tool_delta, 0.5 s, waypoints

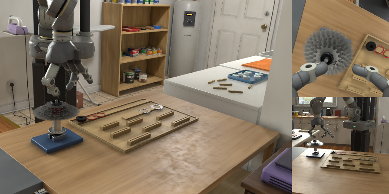R -255 353 1027, -1 100 2, 36 -2 93, 49, tips 0 -37 160, 30 125 157, 0 34 161, -30 124 157. Base. Camera 529, 2 32 95, 100 -7 0

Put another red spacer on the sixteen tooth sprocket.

R486627549502500439497t500501500i500501500m500498499r500500499 B500500500
